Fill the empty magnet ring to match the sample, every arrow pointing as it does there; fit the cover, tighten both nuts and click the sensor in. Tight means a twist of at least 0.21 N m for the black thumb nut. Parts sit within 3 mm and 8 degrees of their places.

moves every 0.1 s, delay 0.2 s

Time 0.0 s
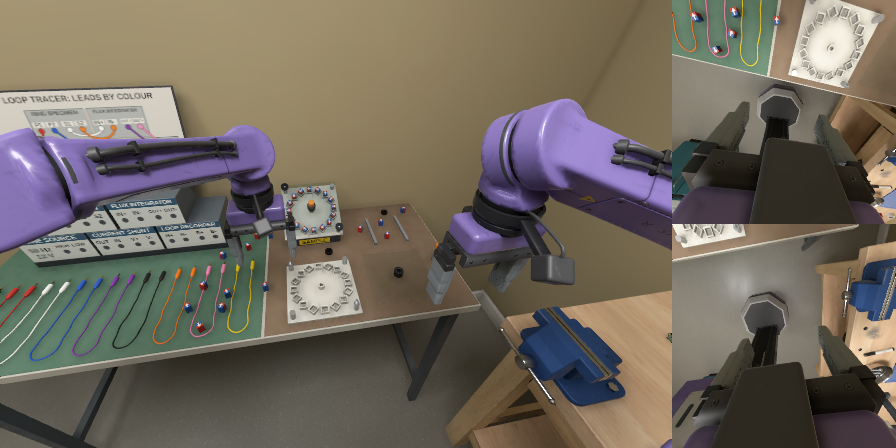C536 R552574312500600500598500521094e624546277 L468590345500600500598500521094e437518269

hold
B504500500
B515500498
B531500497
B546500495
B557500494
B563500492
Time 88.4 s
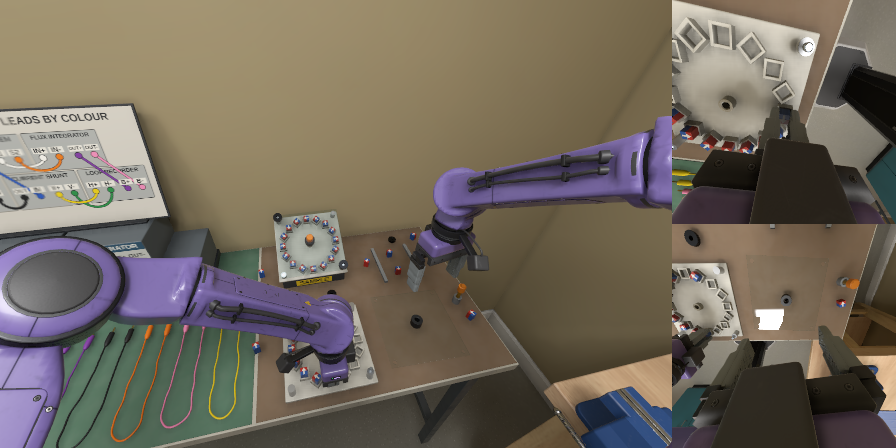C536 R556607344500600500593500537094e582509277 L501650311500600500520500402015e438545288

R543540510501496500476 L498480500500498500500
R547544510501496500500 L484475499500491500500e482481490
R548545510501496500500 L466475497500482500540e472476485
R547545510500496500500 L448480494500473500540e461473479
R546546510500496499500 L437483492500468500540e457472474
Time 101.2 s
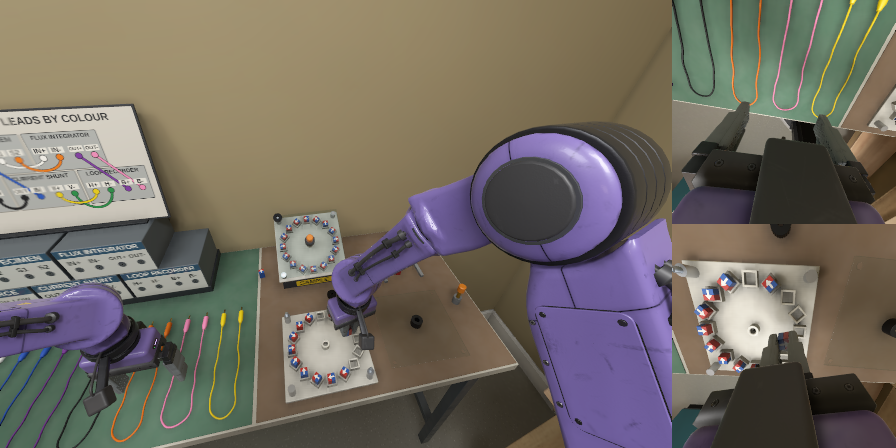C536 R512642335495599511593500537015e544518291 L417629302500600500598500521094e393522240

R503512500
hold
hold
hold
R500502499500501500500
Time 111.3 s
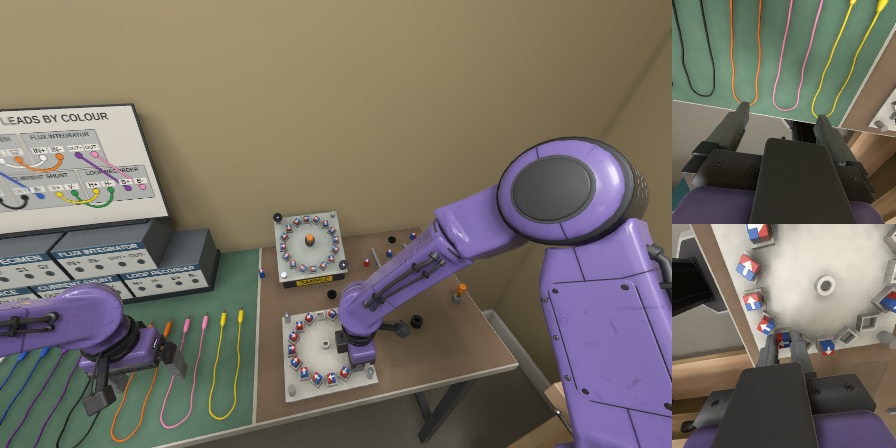C536 R515651320500600500480500598021e558526302 L417629302500600500598500521094e394522240

R508477510500509500500
R517481519500519500510e521493494
R528488531500528500500e523497498
R534492539500533500500
R538494543500536500500
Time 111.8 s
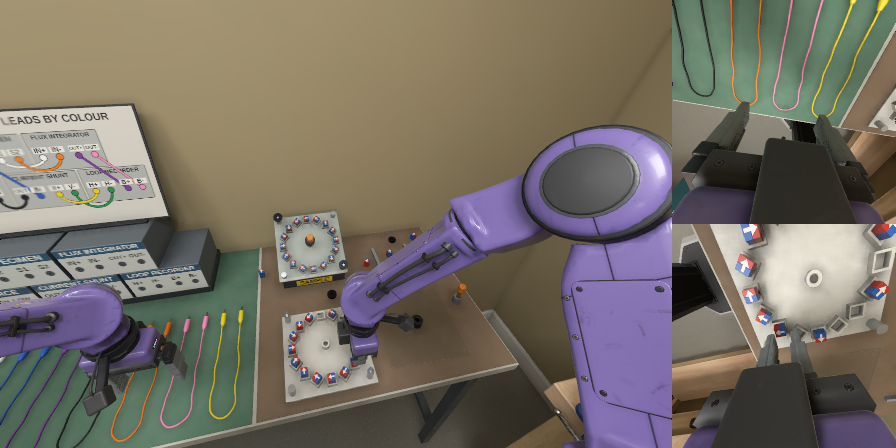C536 R517645322500600500488500599023e562523300 L417629302500600500598500521094e394522240

R539495544500537500500
R540496544500538500500
R540496544500538500500
R539498544500537499500
R537499542500536499500
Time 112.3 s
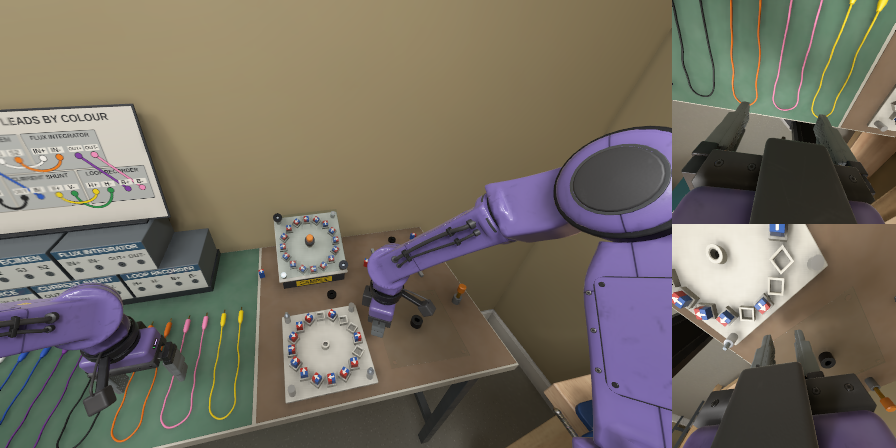C536 R531642339500600500537500593031e570524300 L417629302500600500598500521094e393522240

R532502536500534499500
R525504528500530500500
R515503517501521500500
hold
hold
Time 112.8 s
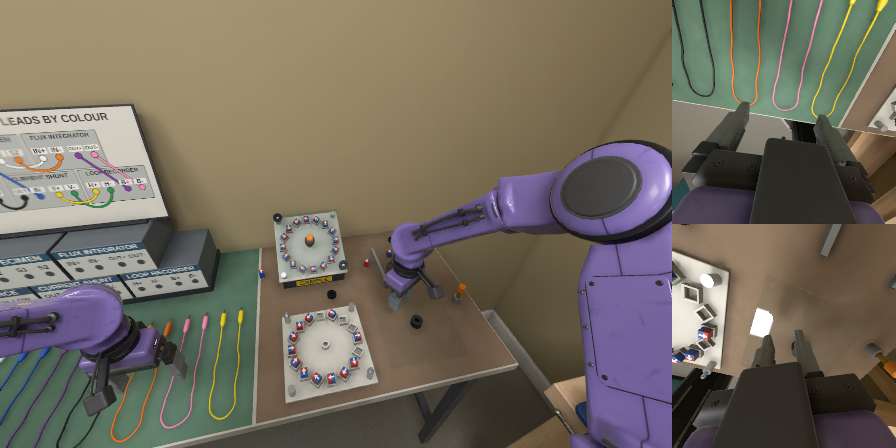C536 R546643355500600500577500564031e572528303 L417629302500600500598500521094e393522240

R500500500
hold
hold
B504500500
B514500500
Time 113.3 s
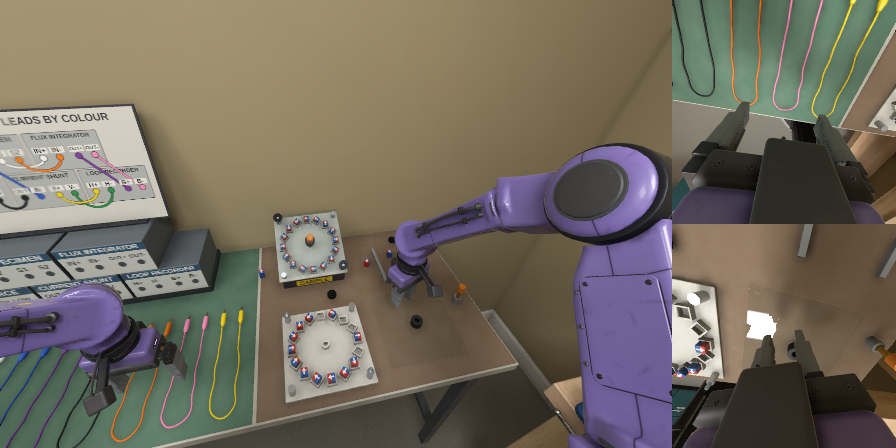C536 R547643357500600501583500556031e572528304 L417629302500600500598500521094e394522240

B530500500
B545500500
B556500500
B562500501
R500501501499500500500 B563500501
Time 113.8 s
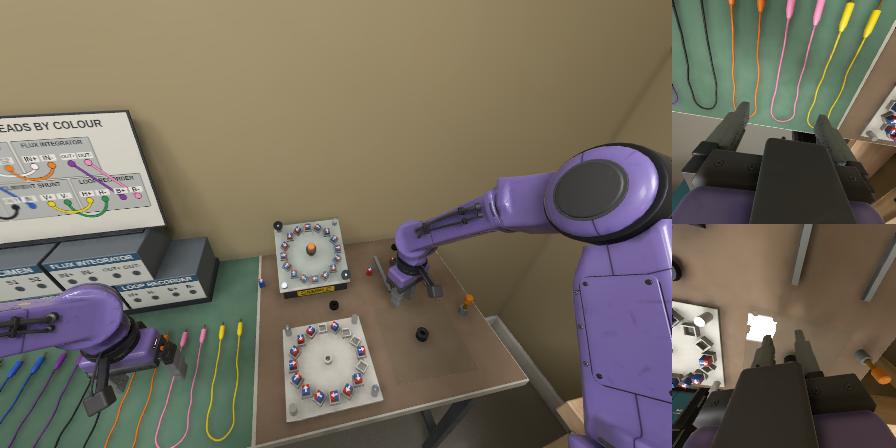C536 R547643358500600501583499556031e572528302 L417629302500600501598500521094e394522239

B558500500
B548500500
B535500500
R500498498 B519500500
hold
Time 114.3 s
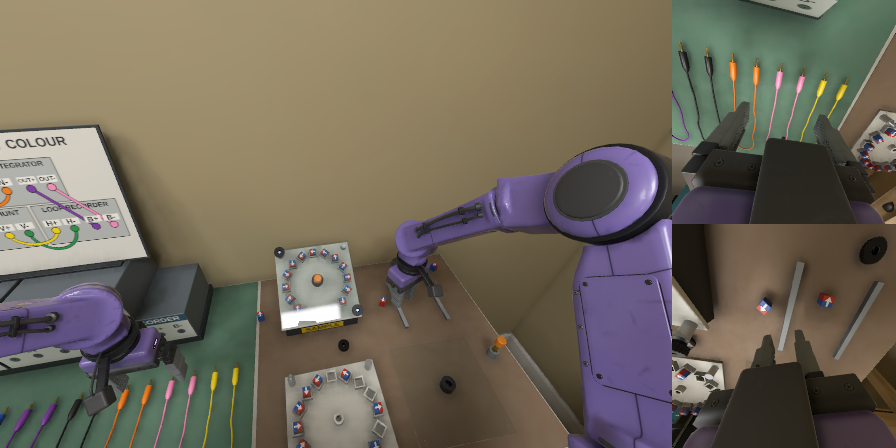C537 R548643357500600500583500556031e573528301 L417630301500600500598500521094e394522237

hold
hold
hold
hold
hold
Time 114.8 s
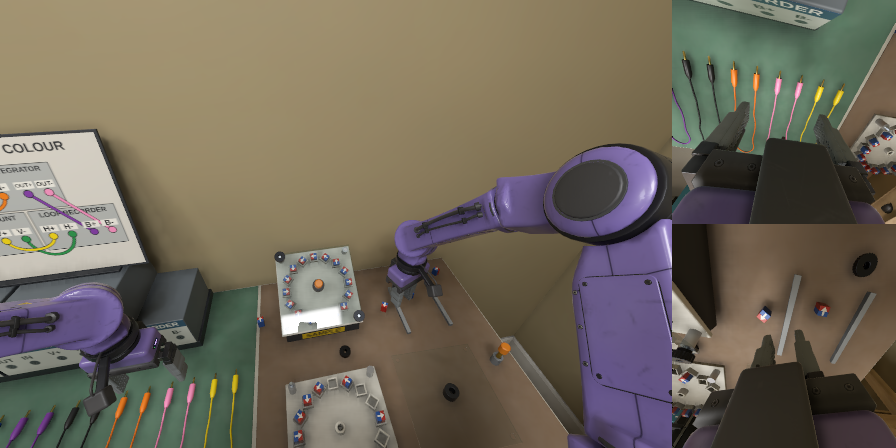C536 R547643358500600500583500556031e572528305 L417629302500600501598500521094e393522241

hold
hold
R507500506500507500500
R514502516500515500500
R523505526500521500500
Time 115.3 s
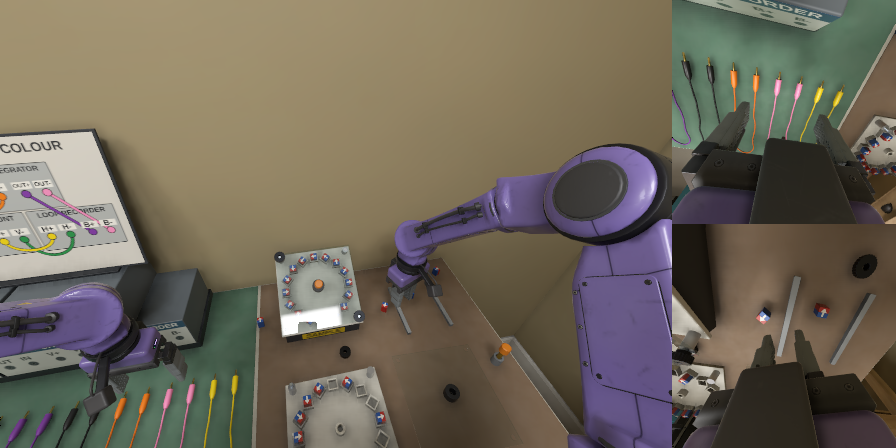C536 R547643357500600500583500556031e572528304 L417629302500600500598500521094e393522240

R527506530500523500500
R526508527501523500500
R520508522501522500500
R512507513501515500500
hold
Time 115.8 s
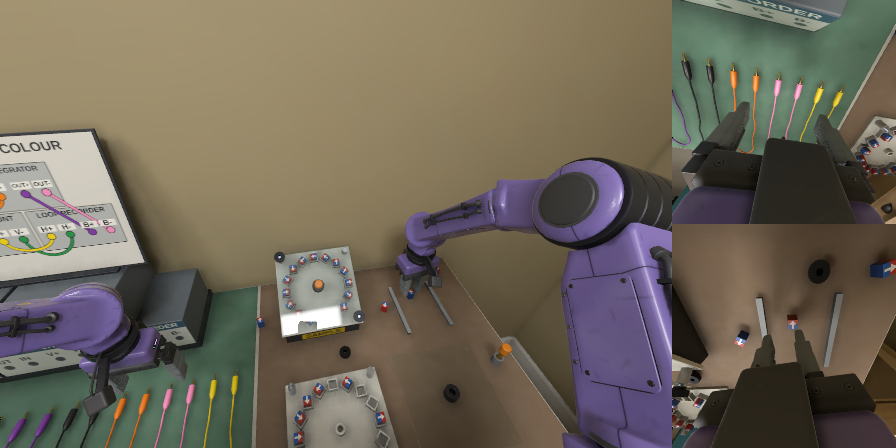C536 R556645367500600500595500530031e573533307 L417629302500600500598500521094e393522240

R501501502
R500500500500501500500
R500499500
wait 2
R500508501
R499516501500499500500
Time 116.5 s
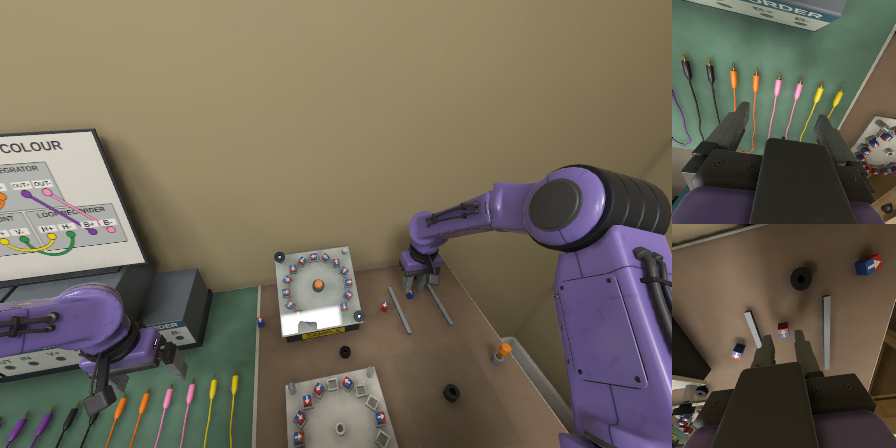C536 R558646370500600500598500520031e572535308 L417629302500600500598500521094e393522240

R500521501
R500519501
R500513500
R500507500500500500469
hold
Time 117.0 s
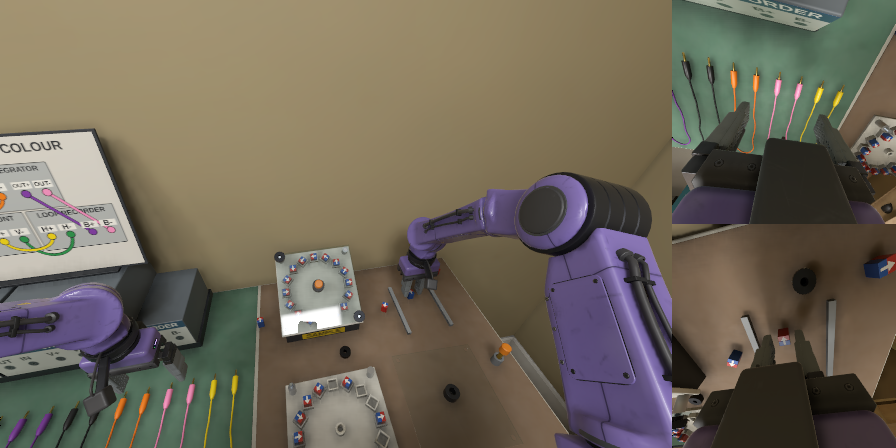C536 R558652370500600500598500520031e572539310 L417629302500600500598500521094e394522240

R500500500
hold
R500499500
R500493500
R499486497501498500500
R494482485501491500500
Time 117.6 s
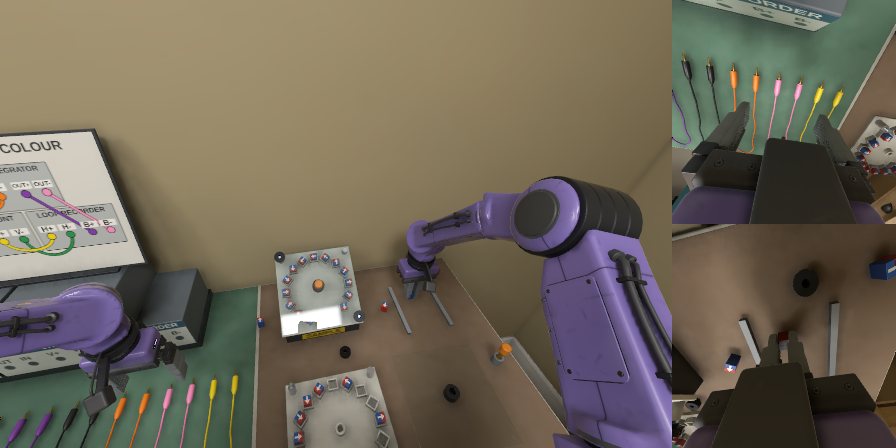C536 R558653370500600500598500520015e572540311 L417629302500600500598500521094e393522240

R488484469500482500500
R481488453500474500500
R475493443499469500500
R468495440499466500500
R462496441499464499500e492477483
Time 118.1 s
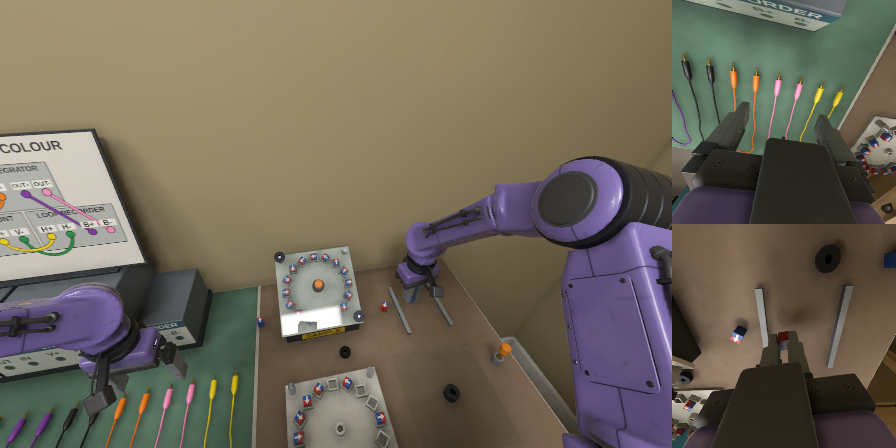C536 R554648360500600501592500539015e572532306 L417629302500600500598500521094e393522240

R456496445500463499500
R451495449500462500500
R448495452499462500500
R446494455499462500500
R444495456499462500500
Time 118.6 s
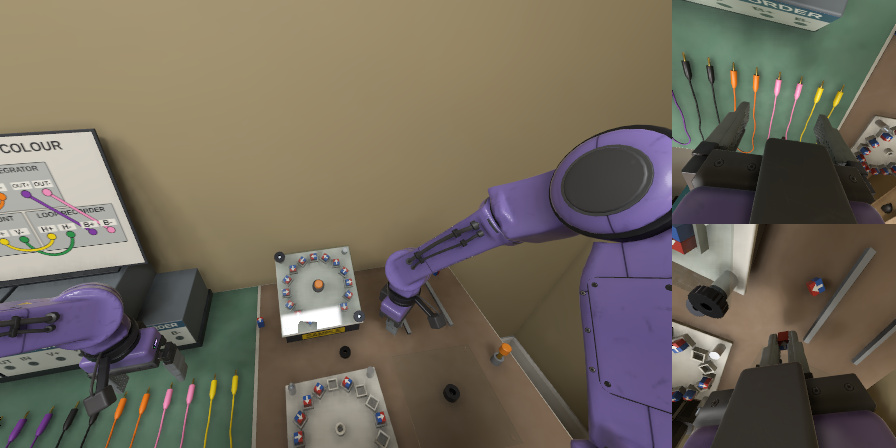C536 R538646337500600501561499580015e568523299 L417629302500600500598500521094e394522240

R444495457500463500500
R444495457500464500500
R445496458500466500500
R450499462499468501500
R457503468499471501500
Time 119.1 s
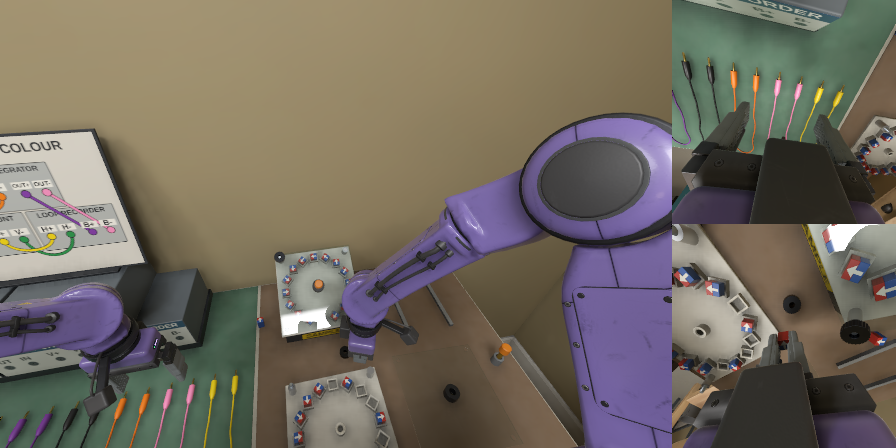C536 R515644319501600501512499599015e557519296 L417629302500600500598500521094e394522240

R472509480499479501500
R486513490
R496511497
hold
hold
